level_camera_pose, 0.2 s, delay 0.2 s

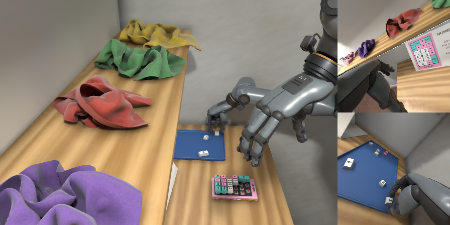R 178 690 1143, 1 100 0, -94 1 33, 10, tips 17 27 124, 25 65 125, 6 44 75, -13 40 66. L 181 322 483, 0 100 0, 95 0 32, 96, tips 17 13 122, 29 -106 123, 6 -107 125, -18 -107 121. Camera 715, -1 47 88, 100 3 0
R545673536501600500406501533010t500500500i500500500m500500500r500500500 L545581371500600500595500532096t500500500i500500500m500500500r500500500

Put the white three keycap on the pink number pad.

R545673536501600500406500533009t500502500i499498500m500500499
